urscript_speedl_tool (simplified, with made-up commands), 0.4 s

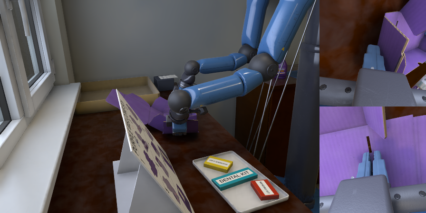R 54 484 1265, -38 93 1, 2 0 100, 7. L 49 457 949, 0 78 62, 2 -62 78, 0. Base. Camera 503, -2 34 94, 100 5 0

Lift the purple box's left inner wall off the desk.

right: speedl(in_tool([0.002, 0.001, 0.000, 0.00, 0.00, 0.00]), a=5)
right: rq_move(235)
left: speedl(in_tool([0.001, 0.048, -0.014, 0.00, 0.00, 0.00]), a=5)
left: rq_move(255)
set_base([0.000, 0.000, 0.000])
